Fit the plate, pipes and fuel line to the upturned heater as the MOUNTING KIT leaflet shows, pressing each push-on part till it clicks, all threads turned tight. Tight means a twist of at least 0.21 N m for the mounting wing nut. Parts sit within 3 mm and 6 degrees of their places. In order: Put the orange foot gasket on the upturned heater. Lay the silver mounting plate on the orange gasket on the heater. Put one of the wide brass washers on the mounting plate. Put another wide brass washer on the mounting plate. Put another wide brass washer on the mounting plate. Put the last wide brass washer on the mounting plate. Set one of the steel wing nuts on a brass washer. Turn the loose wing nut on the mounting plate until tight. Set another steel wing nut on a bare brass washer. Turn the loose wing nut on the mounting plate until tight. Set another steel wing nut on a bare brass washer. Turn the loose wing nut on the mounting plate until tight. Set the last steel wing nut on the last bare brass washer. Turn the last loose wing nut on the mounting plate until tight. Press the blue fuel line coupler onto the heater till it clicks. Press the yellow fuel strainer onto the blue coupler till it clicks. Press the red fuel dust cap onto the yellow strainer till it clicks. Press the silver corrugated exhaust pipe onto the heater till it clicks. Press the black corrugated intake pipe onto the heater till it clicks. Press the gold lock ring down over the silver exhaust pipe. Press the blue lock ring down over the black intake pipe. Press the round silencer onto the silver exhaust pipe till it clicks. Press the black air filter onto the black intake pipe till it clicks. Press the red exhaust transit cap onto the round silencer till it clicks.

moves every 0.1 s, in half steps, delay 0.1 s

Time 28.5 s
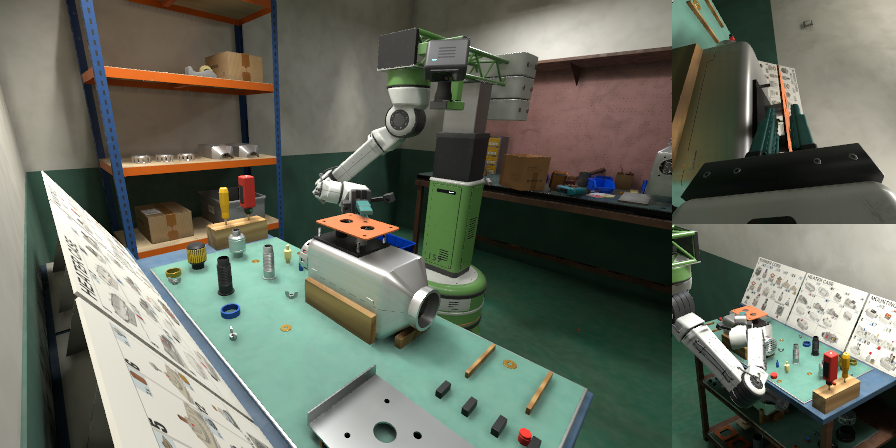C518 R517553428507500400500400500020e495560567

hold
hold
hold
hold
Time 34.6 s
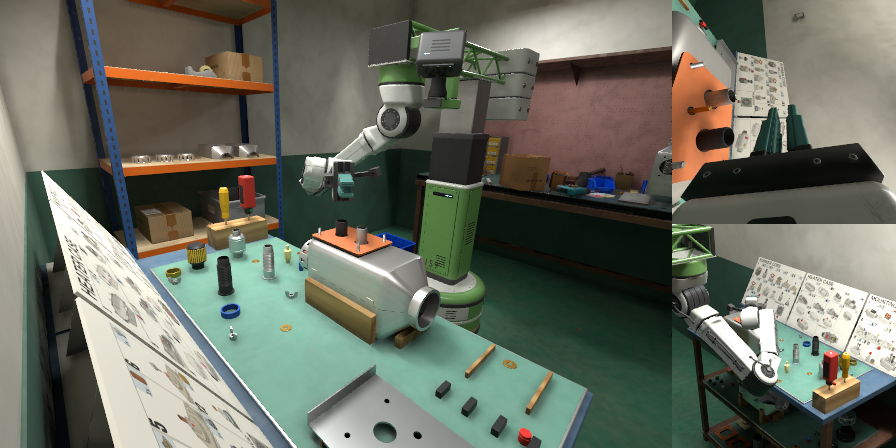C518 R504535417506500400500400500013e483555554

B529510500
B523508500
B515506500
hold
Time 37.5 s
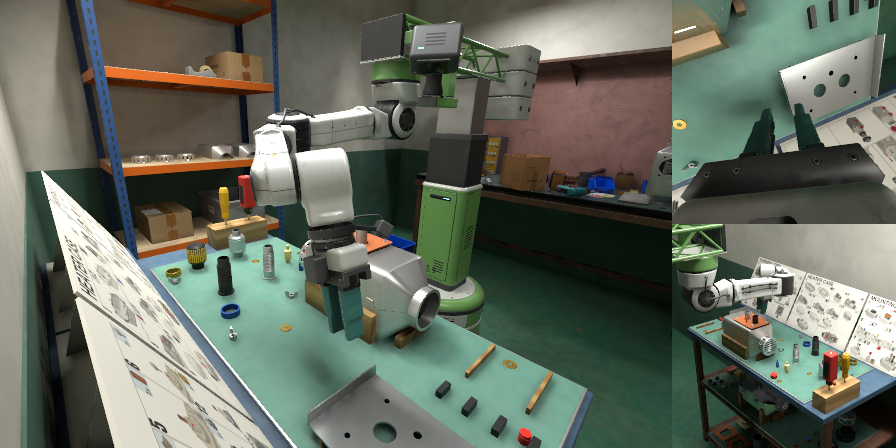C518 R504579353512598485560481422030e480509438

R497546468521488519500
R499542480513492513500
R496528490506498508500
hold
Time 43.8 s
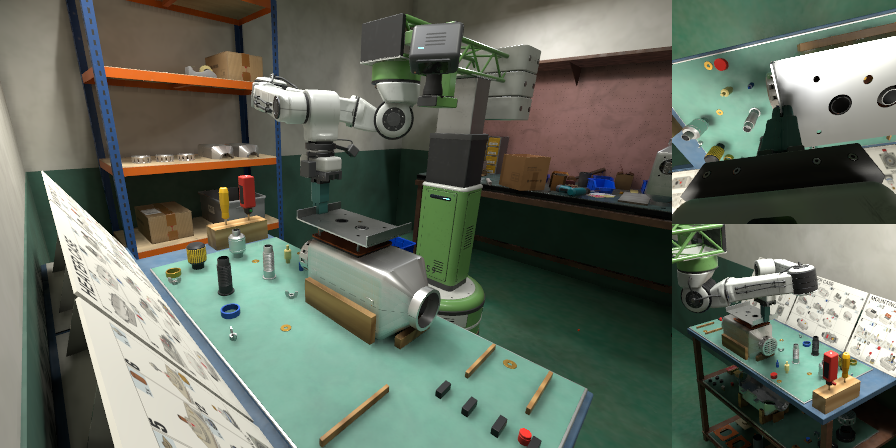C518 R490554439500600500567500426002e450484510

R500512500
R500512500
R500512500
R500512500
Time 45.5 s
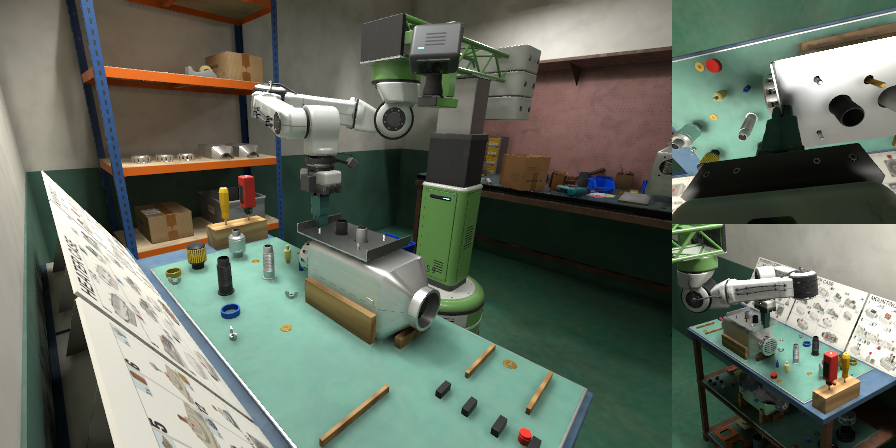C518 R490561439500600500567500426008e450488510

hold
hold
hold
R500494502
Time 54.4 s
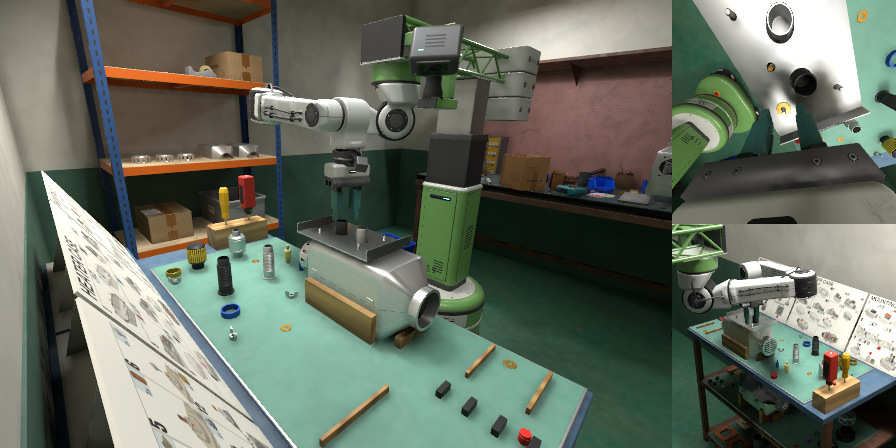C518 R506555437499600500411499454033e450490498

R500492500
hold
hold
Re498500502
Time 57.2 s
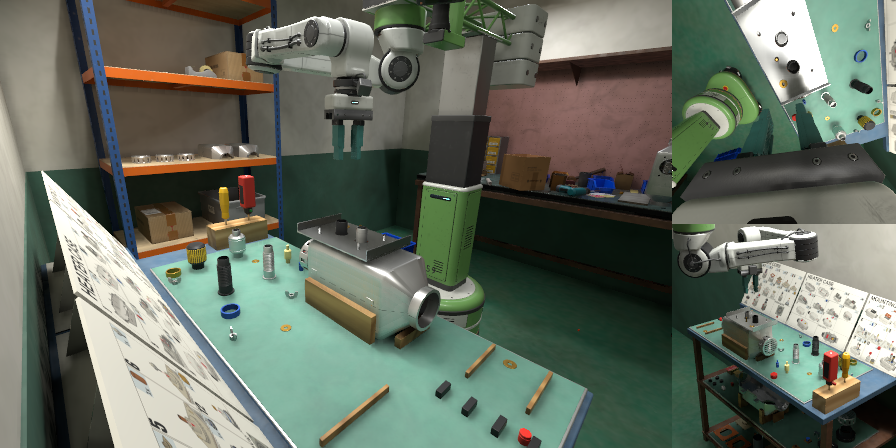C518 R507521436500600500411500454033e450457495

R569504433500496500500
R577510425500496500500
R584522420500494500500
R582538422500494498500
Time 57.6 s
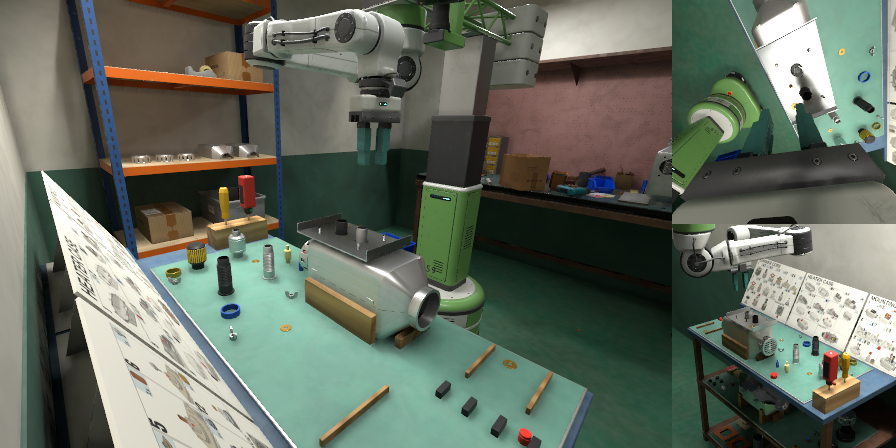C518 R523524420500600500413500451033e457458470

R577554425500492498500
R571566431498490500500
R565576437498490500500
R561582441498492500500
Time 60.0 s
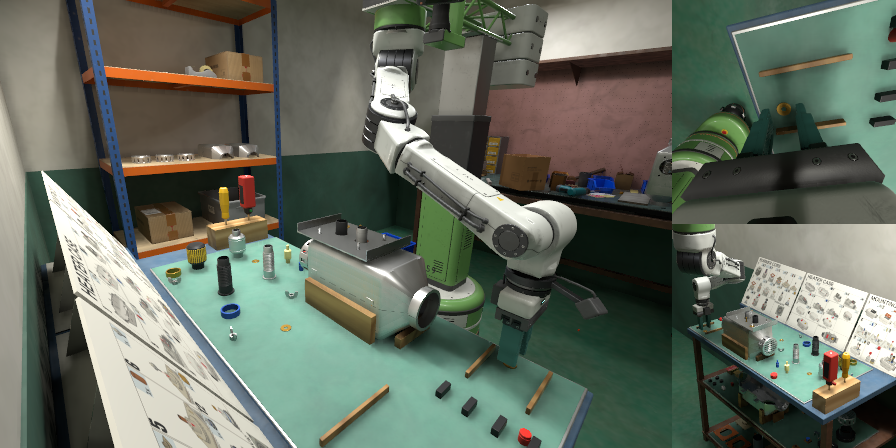C518 R576598368500600501426500433033e526504424

R500522500
R500512500498500500500
R500504500
hold
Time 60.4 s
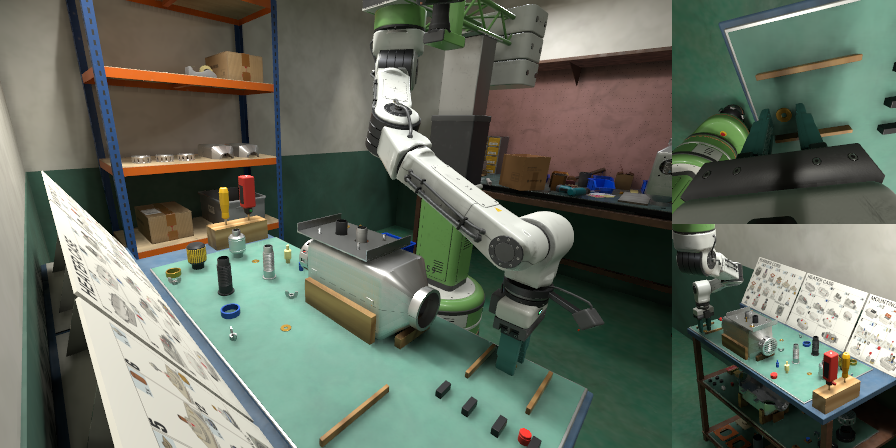C518 R576600368500600500426500433034e527505424

hold
R500502500500500500493
hold
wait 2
R500502502500500500493
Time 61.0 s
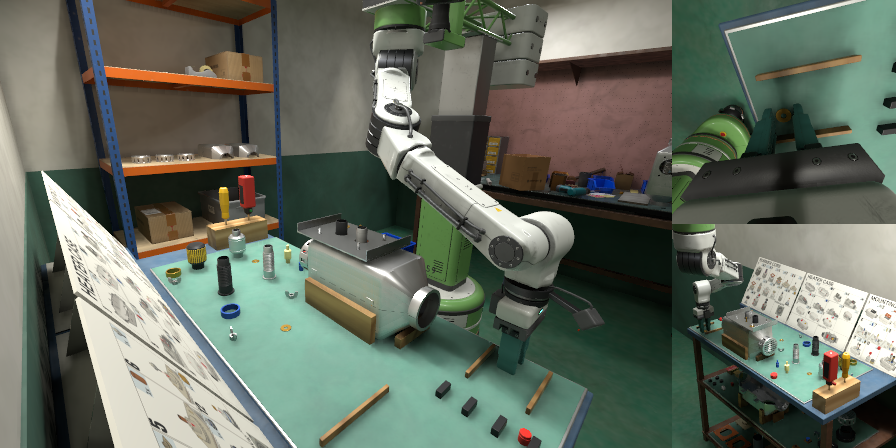C518 R576600368500600500426500433027e528505424

hold
R500502500500500500493
hold
hold
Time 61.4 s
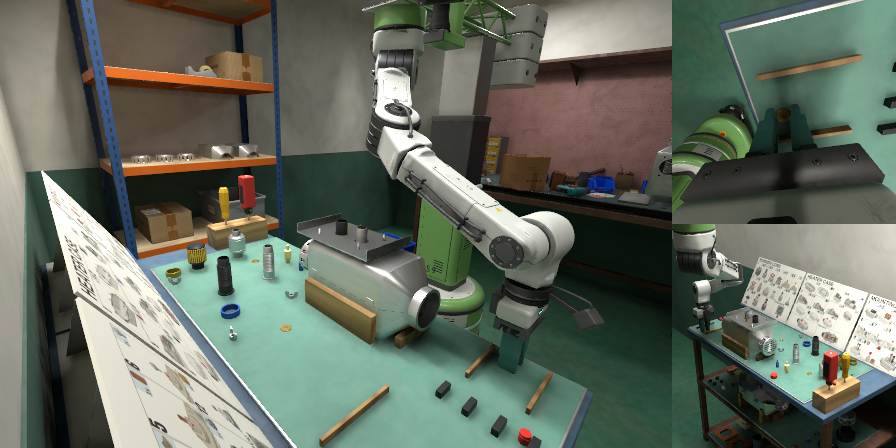C518 R576600368500600500426500433020e528505424

hold
R496486504500498500500
R490456510
R475424521500496500500
R458408538500492500500
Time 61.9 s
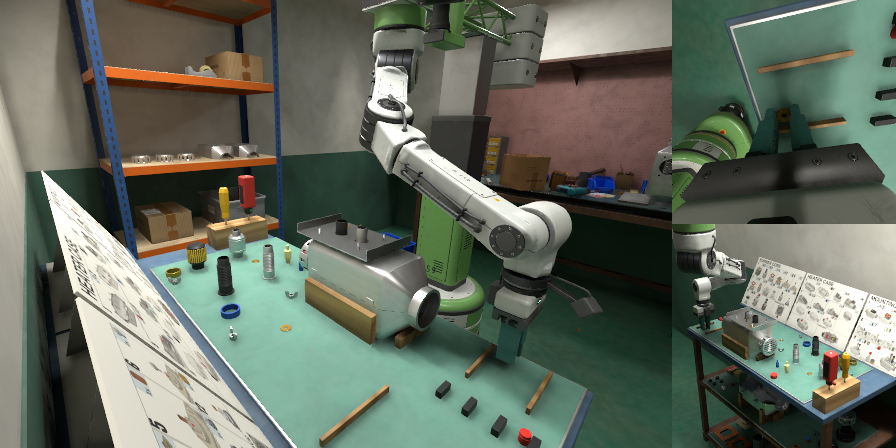C518 R574592370500600499427499432020e520500423

R446402550502490498500
R442398553502490500500e399446523
R443398556502490500500
R441400555502488500500
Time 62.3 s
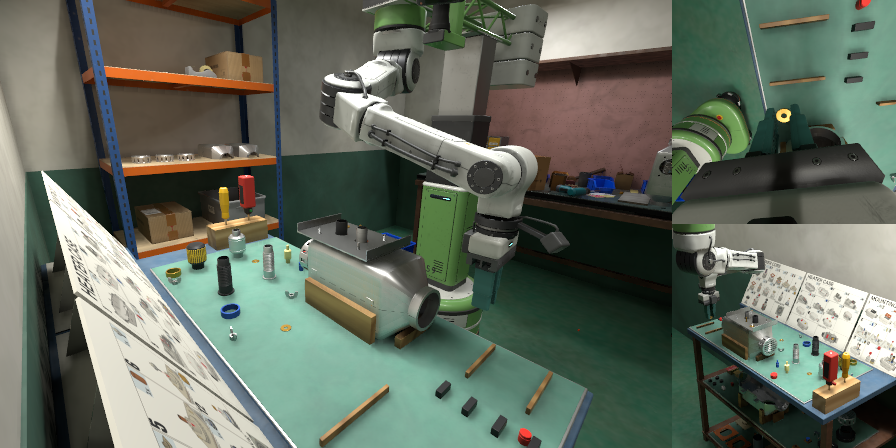C518 R563571381500600499432499426020e498488428

R435406559502488500500
R429416565502488500500
R423436575502488500500
R414458580502490500500
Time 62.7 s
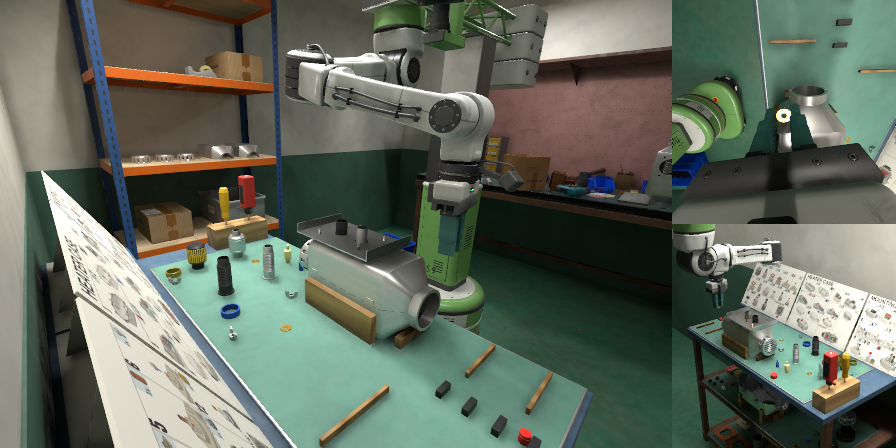C518 R548554395501600499439499421020e480477439

R408478584502490500500
R408490586502490500500
R423506573502492500500
R448522550502494500500
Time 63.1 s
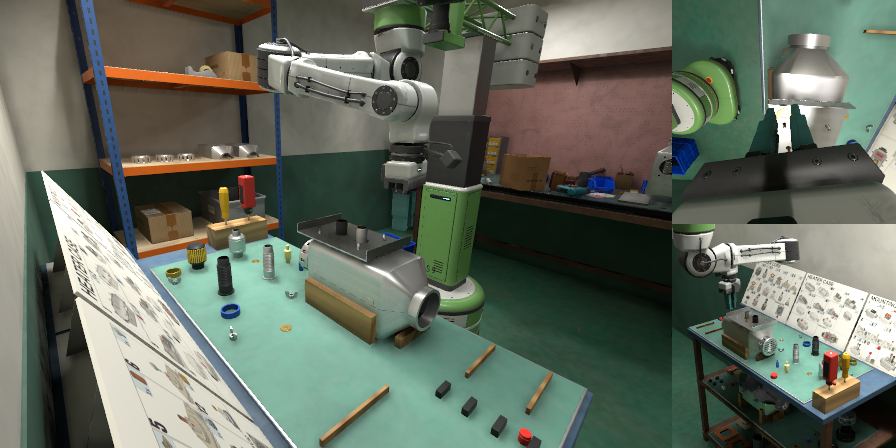C518 R529552412501600499444500417020e463472458

R473524527
R489512512
hold
hold
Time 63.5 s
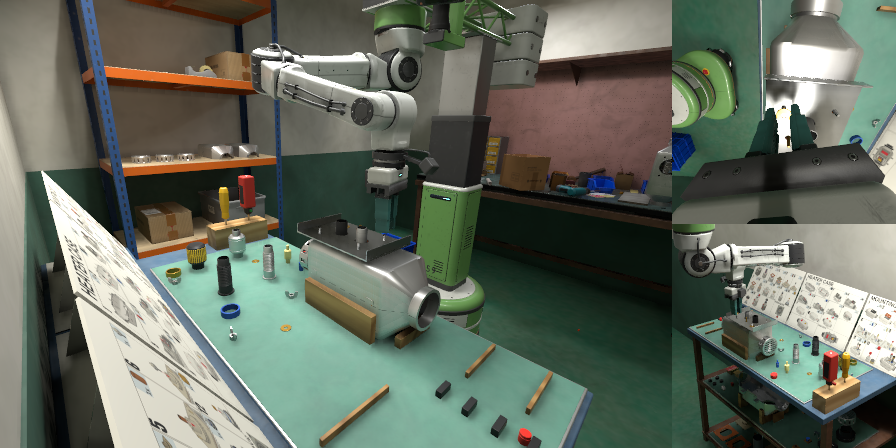C518 R526555415501600500446500416020e461473462

R500504500
R498508500500500502500
R500510500
R500510500
R500512500
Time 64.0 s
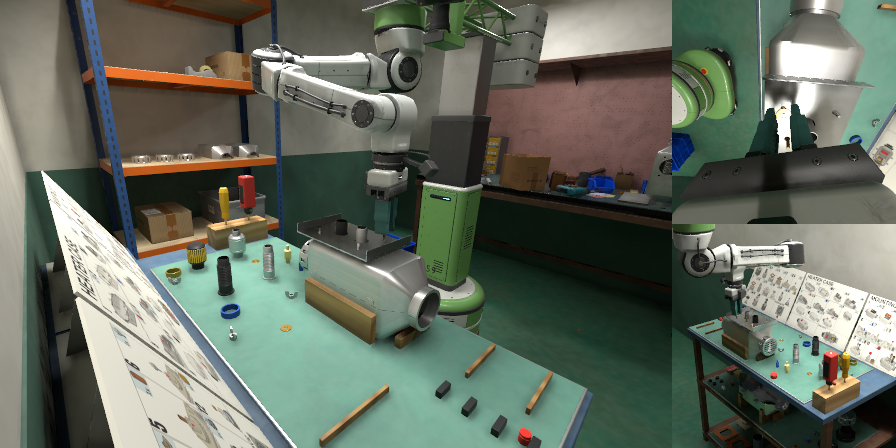C518 R526557415500600500446500416020e462474461

R500512500
hold
hold
hold
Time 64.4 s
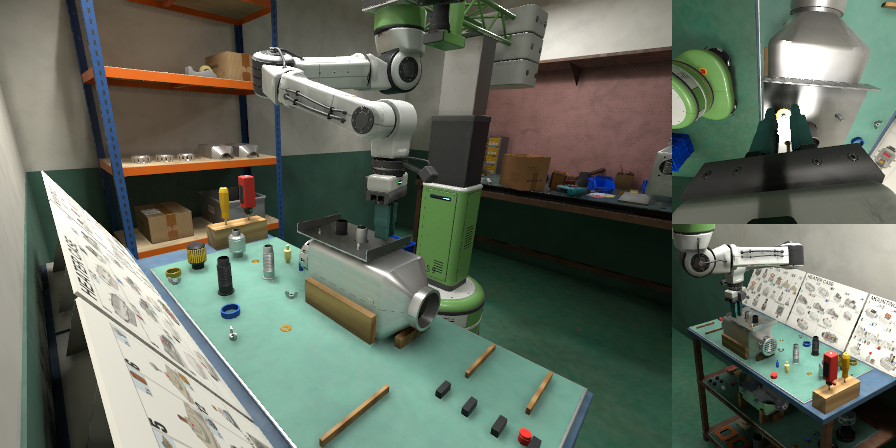C518 R526559415500600500446500416020e462475461

R500504500
R500510500
R500510500
R500508500
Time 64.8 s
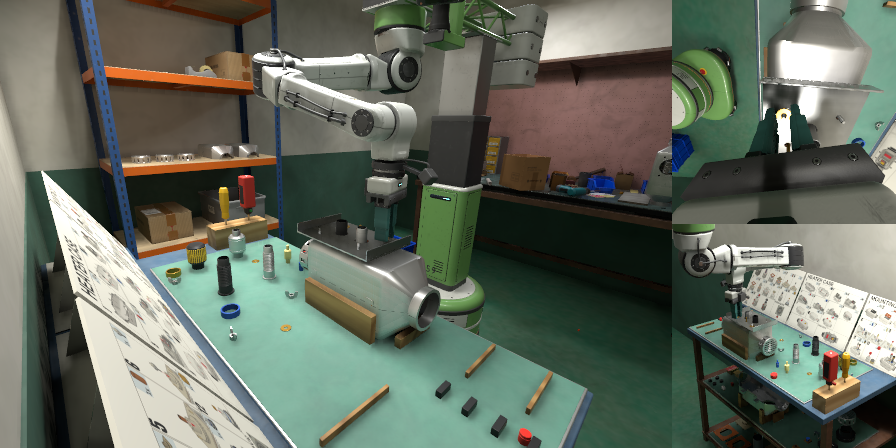C518 R526560415500600500446500416020e462476461

hold
hold
hold
R500500500500500500514
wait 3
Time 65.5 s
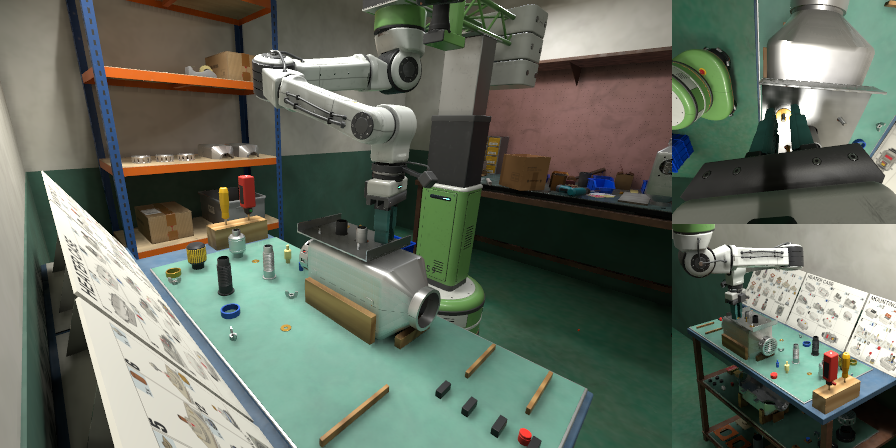C518 R526561415500600500446500416020e462477461

hold
hold
hold
hold
R500480502
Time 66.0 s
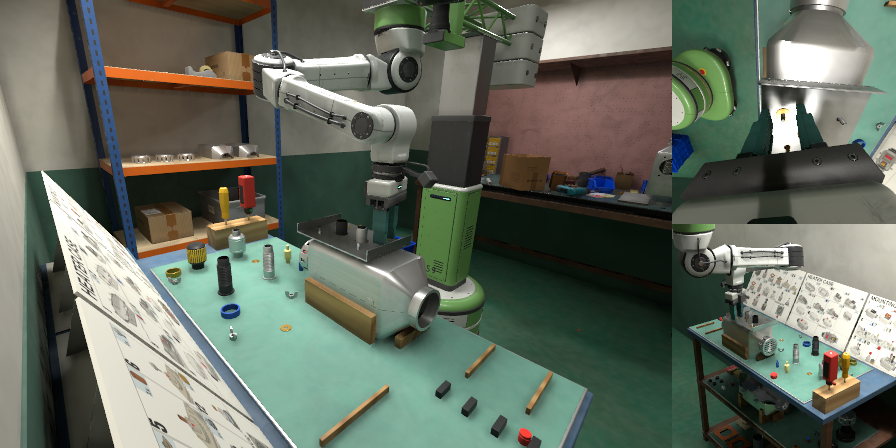C518 R526561415500600500446500416034e462477461

R500448502
R488424507e485456519
R467418523e474450545
R440436541e461458576
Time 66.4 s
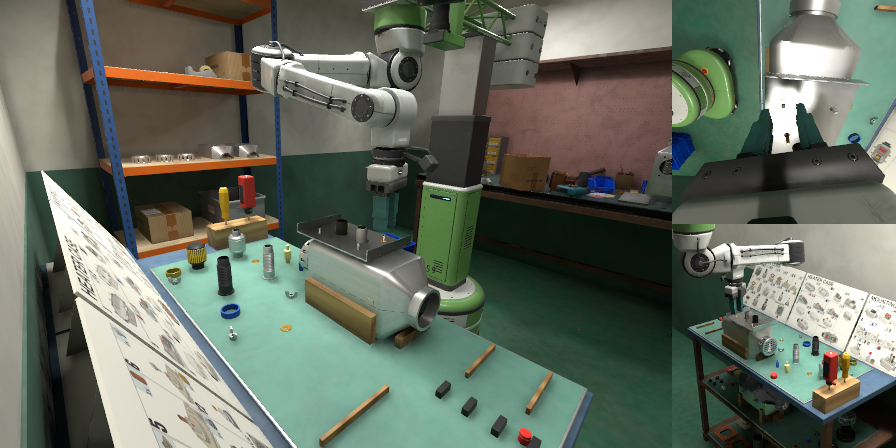C518 R524550416500600500446500416034e459468466

R413468558
R397494569
R393500575
R393502573
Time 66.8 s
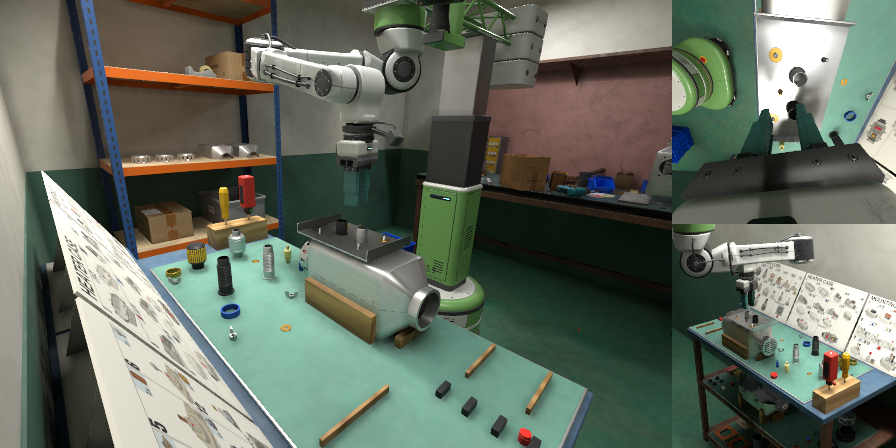C518 R505543429500600500446500416034e450463491

R393502573
R395512571
R397528569
R401548566
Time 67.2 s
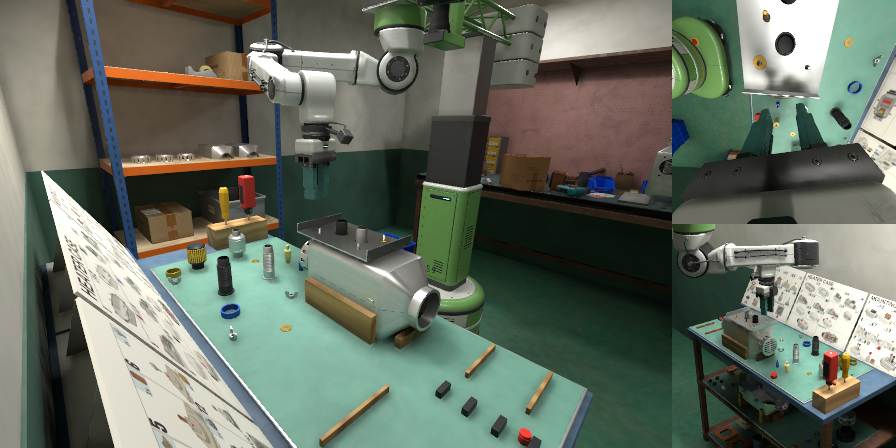C518 R482545444500600500446500416034e450461518

R409566562
R417580556
R426592551
R430598547
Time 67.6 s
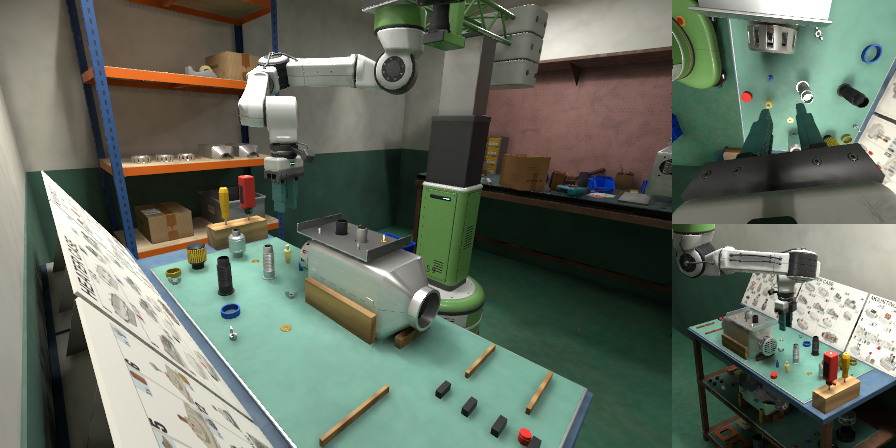C518 R464560457500600500446500416034e452469532

R432598547
R432596547
R434596545e517562523
R444588538
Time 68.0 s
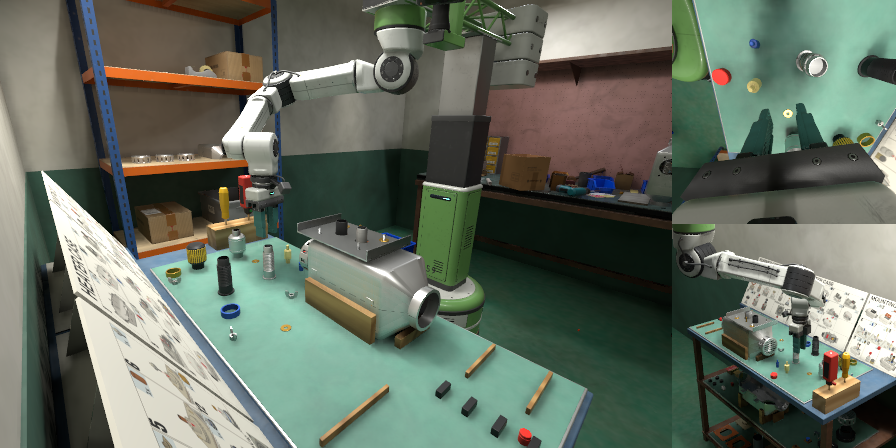C518 R449581467500600500446500416034e455482538

R461574526
R479548513
R492520506
hold
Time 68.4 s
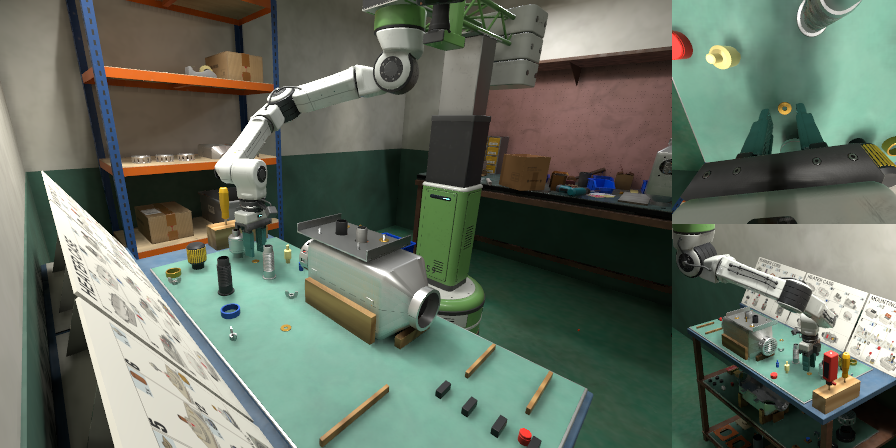C518 R442595472500600500446500416034e457489538

R500500500
hold
R502506498
R500516498
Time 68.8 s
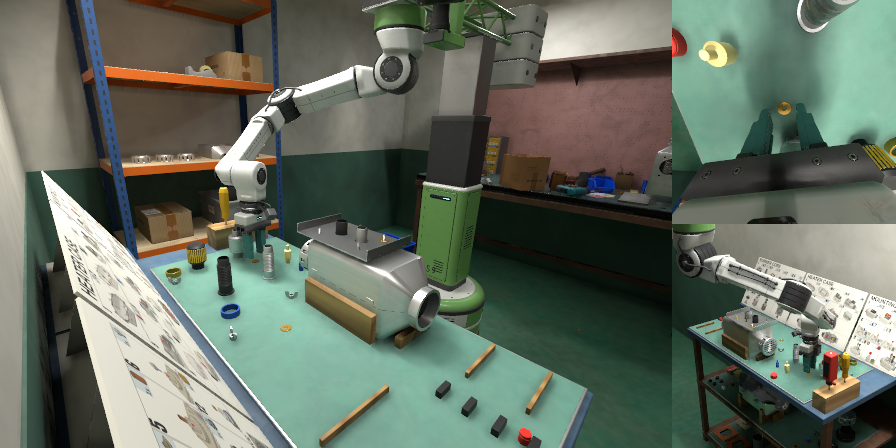C518 R442596472500600500446500416034e457489537

R500522500
R500524502
R502518500
hold
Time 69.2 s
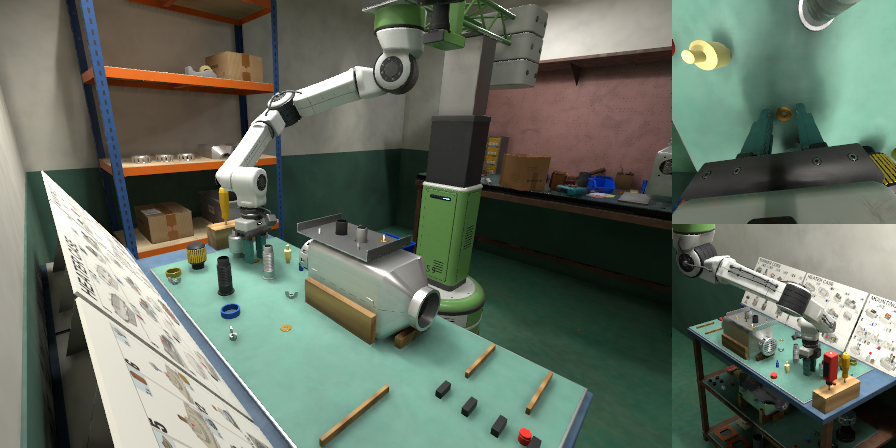C518 R442600472500600500446500416034e458493536

hold
R500502500500500500493
hold
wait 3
R500502500500500500493
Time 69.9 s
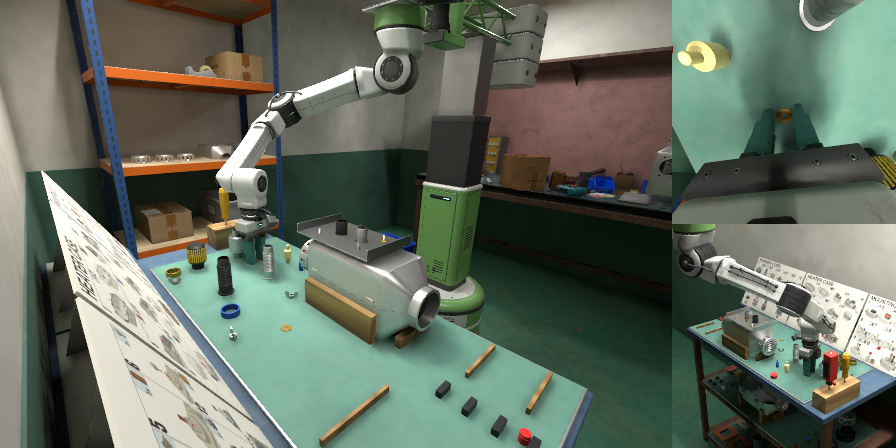C518 R442600472500600500446500416027e458493536

hold
R500502500500500500493
hold
hold
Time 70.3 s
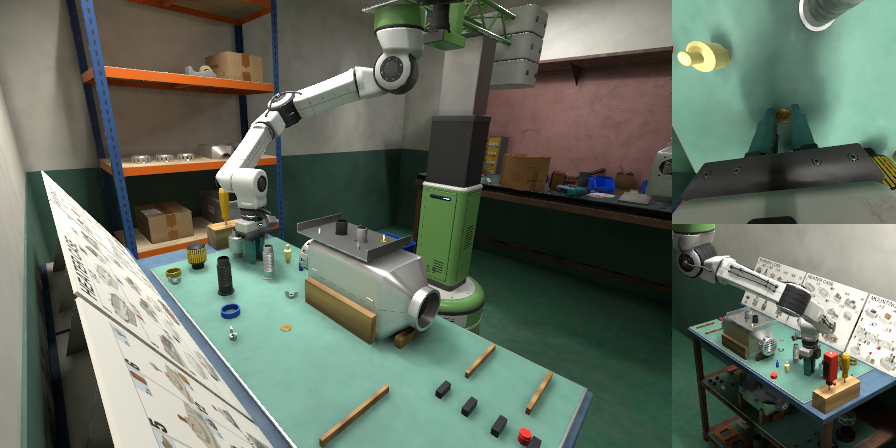C518 R442600471500600500446500416021e458493536

R500496500
R506470494
R515438487
R531416469
R546406454
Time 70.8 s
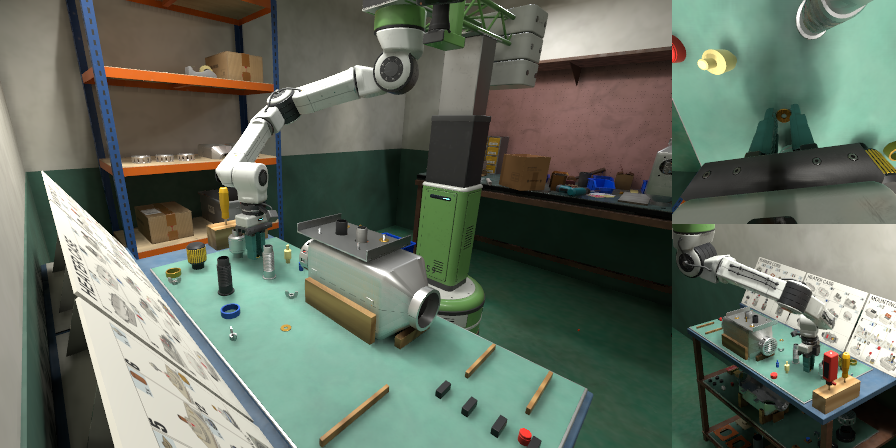C518 R444592470500600500446500416021e456485536

R554400446e485450481
R556400446e485450475
R556402446
R559404443
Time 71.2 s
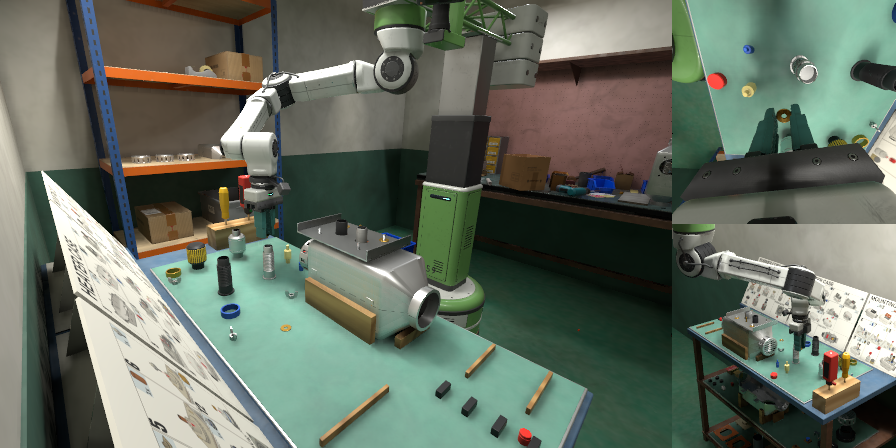C518 R455571458500600500446500416021e452474531

R567414437
R573428431
R580450423
R586470418
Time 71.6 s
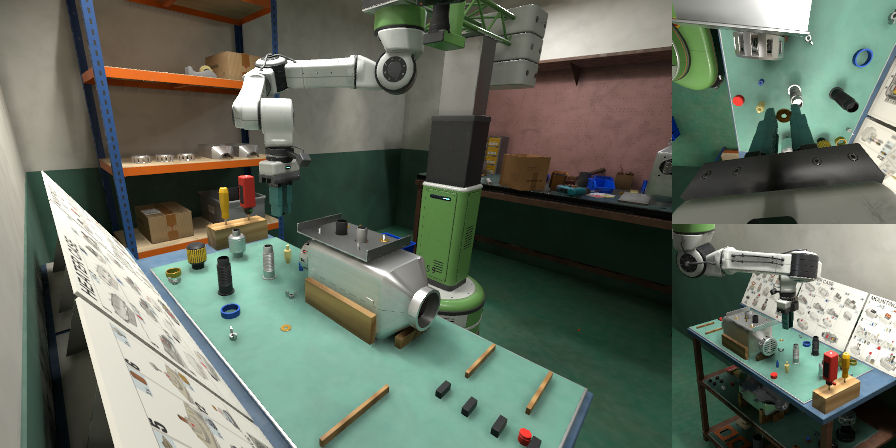C518 R470554444500600500446500416021e449466516

R590488414
R586498418
R563514439
R538524464
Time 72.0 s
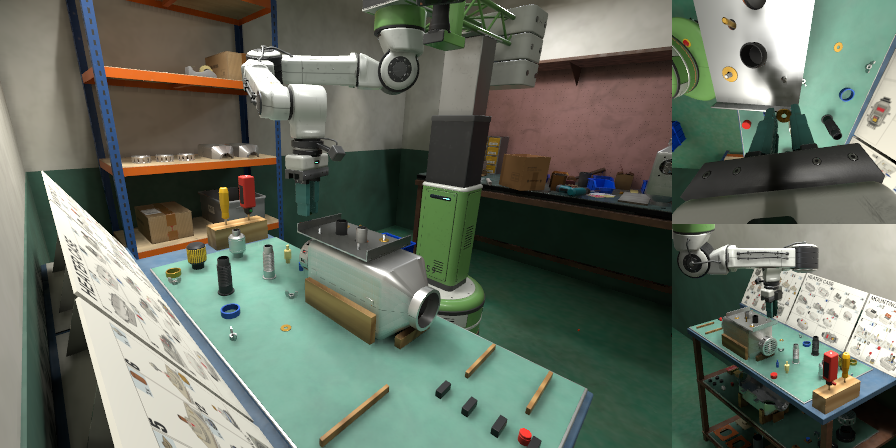C518 R488552427500600500446500416021e450468494

R517520485
hold
hold
hold
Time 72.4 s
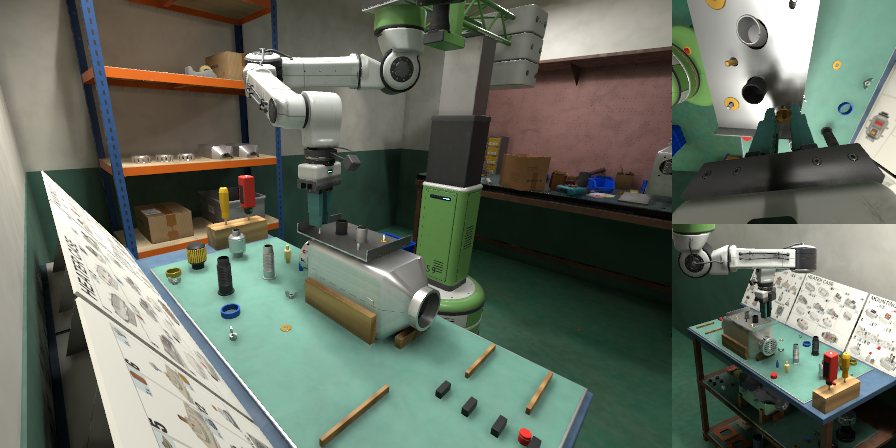C518 R491555424500600500446500416021e450470491

R500504500
R500508500
R500510500
R500510500
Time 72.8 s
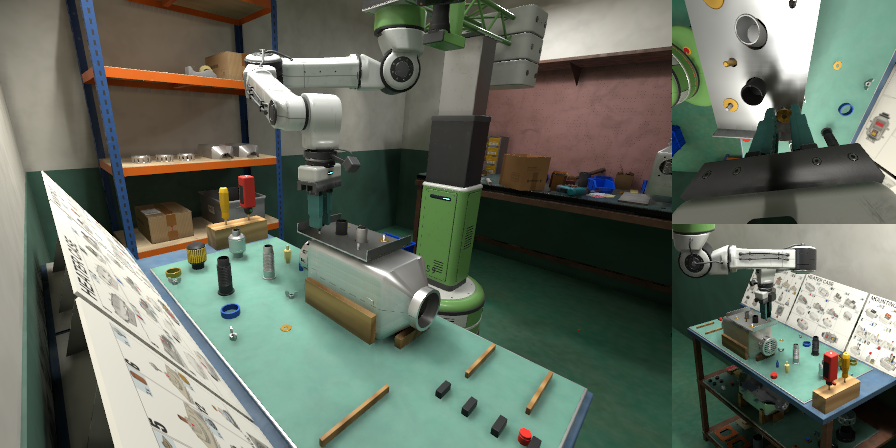C518 R491557424500600500446500416021e451471491

R500512500
R500512500
hold
hold
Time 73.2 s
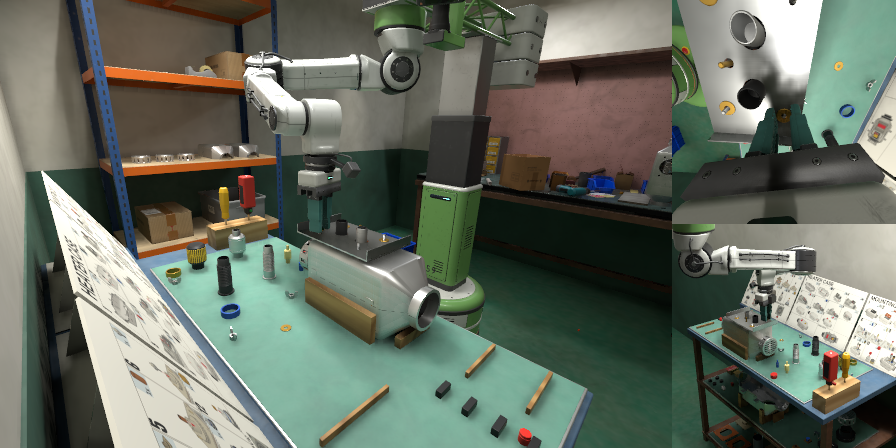C518 R491559424500600500446500416021e451473490

hold
R500504500
R500510500
R502510500
R502508500
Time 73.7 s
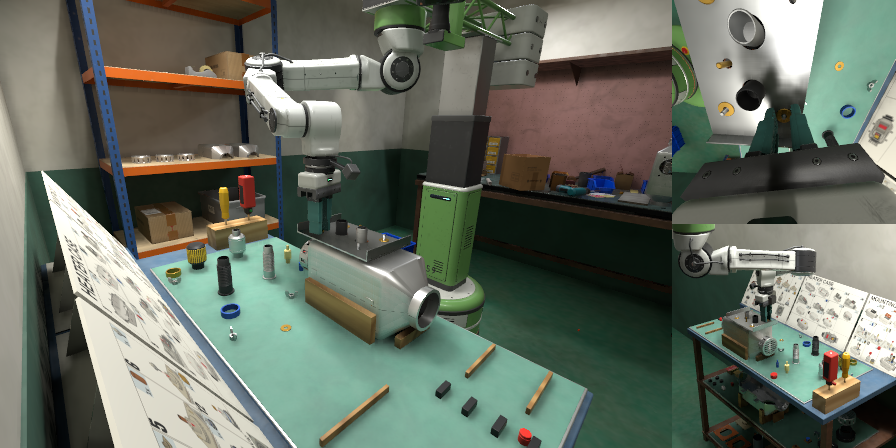C518 R491560424500600500446500416021e451474490

R500504500
hold
hold
R500500500500500500513
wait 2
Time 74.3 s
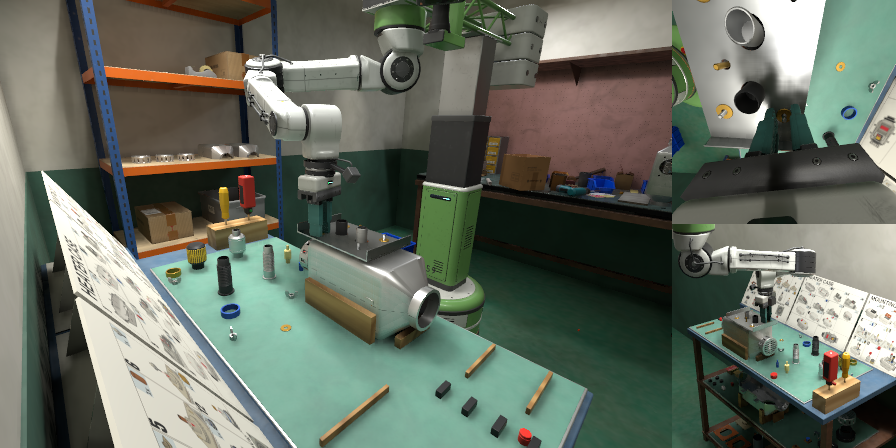C518 R491561424500600500446500416021e451474490

hold
hold
hold
R498482496
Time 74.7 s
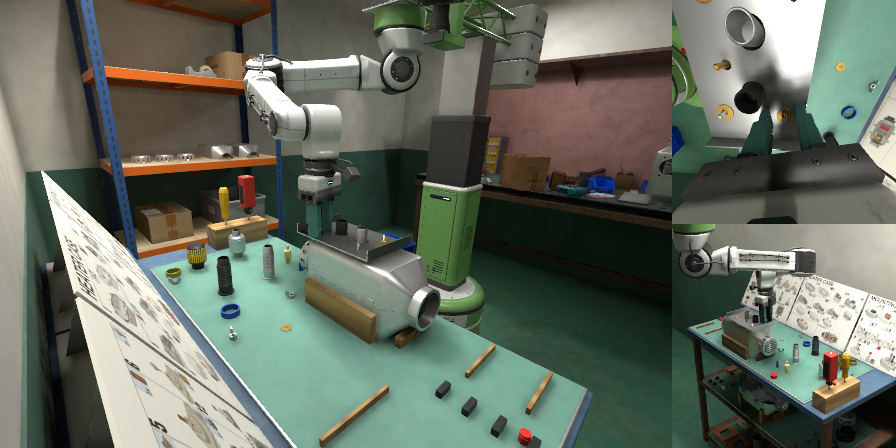C518 R491561424500600500446500416034e451474490

R493454486500502500500e498482502
R480444459500504500500e503478482
R461460422500510500500
R456504406500514500500
